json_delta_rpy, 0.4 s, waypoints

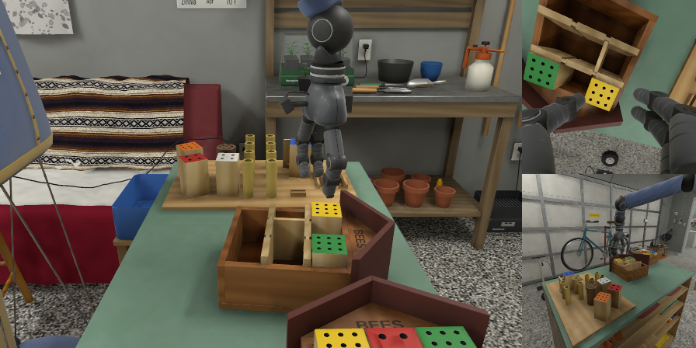R 840 -221 1008, -1 0 -100, -21 98 0, 71, tips 0 -47 177, 15 46 178, -15 46 178. Base. Camera 719 -958 1319, 1 92 -38, 100 -1 0

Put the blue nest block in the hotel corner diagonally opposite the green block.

{"arm": {"position": {"x": 2.6, "y": 132.4, "z": -0.2}, "rotation": {"roll": 0.2, "pitch": -0.5, "yaw": 24.7}, "grip": 0.47, "thumb": {"thumb_x": 0.0, "thumb_y": -0.2, "thumb_z": 0.0}, "index": {"index_x": 0.0, "index_y": 0.4, "index_z": 0.0}, "middle": {"middle_x": 0.0, "middle_y": 0.6, "middle_z": 0.0}}}
